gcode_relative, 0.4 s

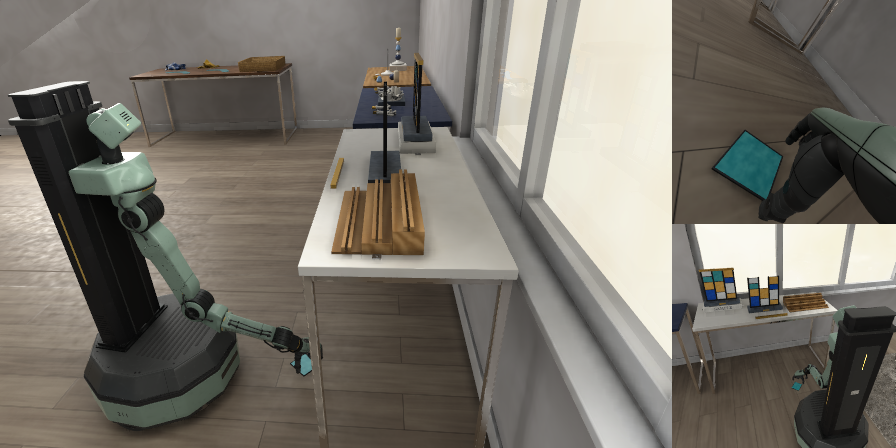R 575 141 45, 0 0 -100, 57 82 0, 68, tips 19 -3 149, 19 115 150, 8 53 89, -13 48 80. Base. Camera 1056 -1090 1381, -23 86 -46, 97 23 -5

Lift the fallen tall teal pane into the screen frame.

G91 G1 X-0.2 Y-0.1 Z-10.0 A0.0 B0.0 C0.0 S68.1
